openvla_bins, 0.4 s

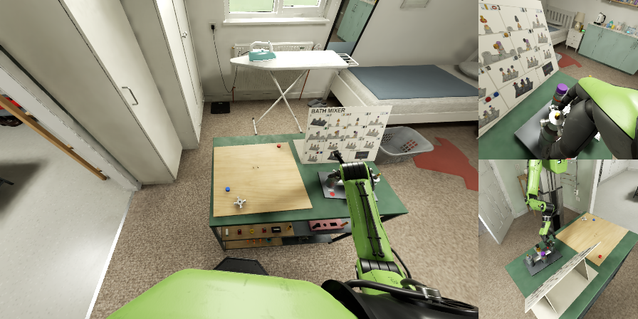R 449 66 721, -9 31 95, 97 -20 16, 45, tips 15 6 124, 16 87 126, 6 44 74, -10 40 66. Base. Camera 734, 0 -60 -80

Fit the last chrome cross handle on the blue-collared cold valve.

124 129 128 128 127 127 118 128 128 128 128 128 128 128 128 128 128 128 128 128 128 128
